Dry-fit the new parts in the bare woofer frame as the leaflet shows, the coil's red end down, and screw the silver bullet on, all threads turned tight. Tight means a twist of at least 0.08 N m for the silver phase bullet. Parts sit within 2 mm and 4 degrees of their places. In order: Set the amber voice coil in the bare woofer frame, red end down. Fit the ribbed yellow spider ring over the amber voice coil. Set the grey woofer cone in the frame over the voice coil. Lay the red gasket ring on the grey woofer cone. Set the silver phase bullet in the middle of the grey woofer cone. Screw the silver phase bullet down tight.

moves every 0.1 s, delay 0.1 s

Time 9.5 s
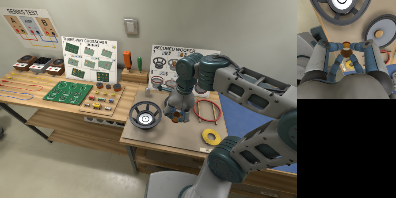C549 R530626340500600500592500540034t500474657i526500656m500527657r473500657e574551285

R451500517500485500500
R452502517500485500500
R455508516501487501500
R460514514501489501500
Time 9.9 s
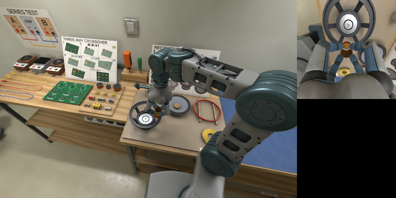C549 R509627348501600499581500558034t500474657i526500656m500527657r473500657e559551298

R470521510501493501500
R480525507501497500500
R489523504
R494519503
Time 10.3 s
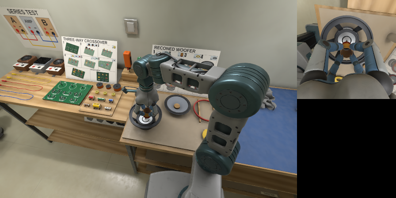C549 R499636351501600500577499564034t500474657i526500656m500527657r473500657e550553304

R497513501500500501500
R499508500
R501504500
R501502500
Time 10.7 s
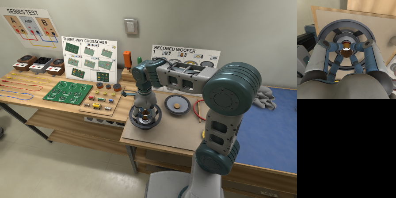C549 R498641352500600500577500564034t500474657i526500656m500527657r473500657e549553306

hold
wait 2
R500501500
R499503499i490500496
R499505499
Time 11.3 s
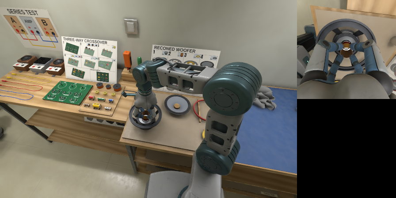C549 R498641352500600500577500564034t500474657i526500656m500527657r473500657e549553306

R499505499
R500505500
R500504500
R500504500
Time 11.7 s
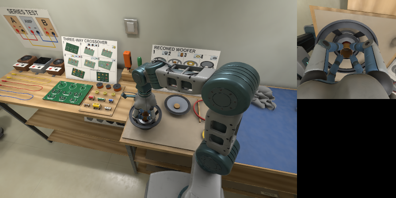C549 R498643351500600500577500564034t500474657i526500656m500527657r473500657e548553306

R500505500
R500505500
R500505500
R500505500
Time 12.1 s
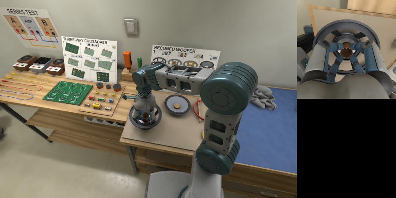C549 R498645351500600500577500564034t500474657i526500656m500527657r473500657e547554307

R500505500
R500503500
hold
hold
